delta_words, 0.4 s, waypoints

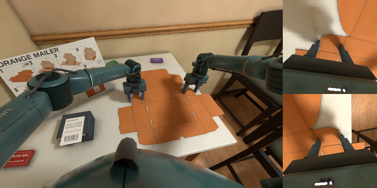R 289 513 503, -5 100 -1, 98 5 19, 62. L -28 513 441, 5 100 1, 98 -6 21, 63. Base. Head -6 47. Camera 528, 0 73 68, 100 0 0

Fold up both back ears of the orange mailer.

R left 5 up 1 near 2 tipleft 1 close 2 L right 5 up 1 near 2 tipright 1 close 3 B500500500 E501500
